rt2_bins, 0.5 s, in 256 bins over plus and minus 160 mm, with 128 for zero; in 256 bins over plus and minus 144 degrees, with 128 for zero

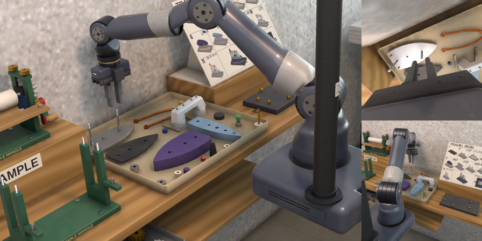R 631 242 125, 0 -1 -100, 0 -100 1, 22. Base. Camera -758 1189 850, 68 -59 -44, -68 -73 -8

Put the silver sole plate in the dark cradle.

0 127 127 95 128 128 128 205 128 128 128
